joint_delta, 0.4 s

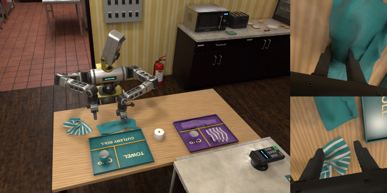R joints 122 30 -109 77 -60 97 -46, 486 -169 157, -7 1 -100, 100 0 -7, 56. L joints 102 18 -102 90 102 -82 -19, 446 32 14, 0 0 -100, 100 0 0, 27. Torso joints 288. Base. Camera 1707 -229 1178, -77 26 -58, 29 95 4

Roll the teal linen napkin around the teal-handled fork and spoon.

L500500500499500500500497
